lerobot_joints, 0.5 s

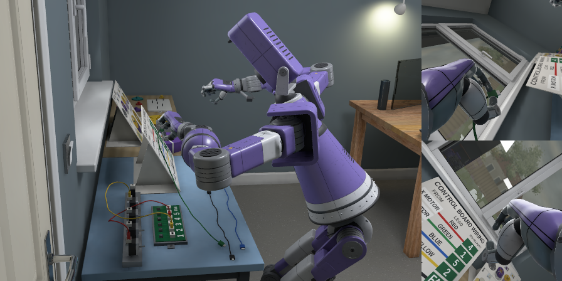R joints 90 115 -69 123 20 3 55, 467 -424 335, 71 -7 -70, 65 44 62, 14, tips 17 27 106, 17 67 108, 7 43 74, -10 40 66. L joints 109 62 -89 138 -11 -42 75, 518 58 330, 78 -29 -56, -34 54 -77, 4, tips 19 -33 106, 19 -59 108, 7 -45 62, -10 -43 55. Torso joints 401. Base. Camera 0 1576 843, 20 -92 -32, -97 -22 3
{"right_j1.pos": 89.6, "right_j2.pos": 115.4, "right_j3.pos": -69.3, "right_j4.pos": 123.1, "right_j5.pos": 20.2, "right_j6.pos": 3.1, "right_j7.pos": 54.6, "right_grip.pos": 14, "right_thumb_x.pos": 17.5, "right_thumb_y.pos": 26.6, "right_thumb_z.pos": 106.4, "right_index_x.pos": 17.2, "right_index_y.pos": 67.5, "right_index_z.pos": 107.8, "right_middle_x.pos": 6.6, "right_middle_y.pos": 43.4, "right_middle_z.pos": 74.3, "right_ring_x.pos": -9.9, "right_ring_y.pos": 40.5, "right_ring_z.pos": 66.2, "left_j1.pos": 109.3, "left_j2.pos": 62.4, "left_j3.pos": -89.0, "left_j4.pos": 138.0, "left_j5.pos": -11.5, "left_j6.pos": -41.6, "left_j7.pos": 74.8, "left_grip.pos": 4, "left_thumb_x.pos": 19.2, "left_thumb_y.pos": -32.7, "left_thumb_z.pos": 106.4, "left_index_x.pos": 18.7, "left_index_y.pos": -59.2, "left_index_z.pos": 108.1, "left_middle_x.pos": 6.6, "left_middle_y.pos": -44.8, "left_middle_z.pos": 62.2, "left_ring_x.pos": -9.8, "left_ring_y.pos": -43.4, "left_ring_z.pos": 55.1, "t1.pos": 401.1, "forward.pos": 0.0, "left.pos": 0.0, "turn_left.pos": 0.0}

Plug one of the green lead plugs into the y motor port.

{"right_j1.pos": 89.5, "right_j2.pos": 115.4, "right_j3.pos": -69.2, "right_j4.pos": 123.1, "right_j5.pos": 20.2, "right_j6.pos": 3.0, "right_j7.pos": 54.6, "right_grip.pos": 15, "right_thumb_x.pos": 16.8, "right_thumb_y.pos": 26.2, "right_thumb_z.pos": 106.7, "right_index_x.pos": 17.1, "right_index_y.pos": 68.1, "right_index_z.pos": 107.5, "right_middle_x.pos": 6.6, "right_middle_y.pos": 43.5, "right_middle_z.pos": 74.4, "right_ring_x.pos": -9.9, "right_ring_y.pos": 40.6, "right_ring_z.pos": 66.2, "left_j1.pos": 113.7, "left_j2.pos": 73.7, "left_j3.pos": -93.8, "left_j4.pos": 135.2, "left_j5.pos": -15.9, "left_j6.pos": -31.4, "left_j7.pos": 61.3, "left_grip.pos": 0, "left_thumb_x.pos": 19.9, "left_thumb_y.pos": -40.1, "left_thumb_z.pos": 103.2, "left_index_x.pos": 20.1, "left_index_y.pos": -50.2, "left_index_z.pos": 103.3, "left_middle_x.pos": 6.6, "left_middle_y.pos": -44.8, "left_middle_z.pos": 62.2, "left_ring_x.pos": -9.9, "left_ring_y.pos": -43.4, "left_ring_z.pos": 55.0, "t1.pos": 401.0, "forward.pos": 0.0, "left.pos": 0.0, "turn_left.pos": 0.0}
